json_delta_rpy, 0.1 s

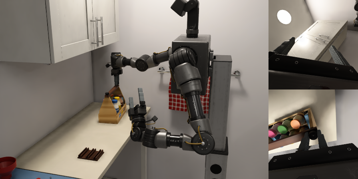R 659 -493 229, 0 0 -100, -5 -100 0, 25. L 303 240 378, 26 -59 77, 56 -55 -62, 110. Base. Camera -85 1626 824, 26 -92 -28, -96 -27 -1

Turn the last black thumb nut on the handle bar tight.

{"right": {"rotation": {"roll": 0.0, "pitch": 0.0, "yaw": -11.5}, "grip": 0.00}}
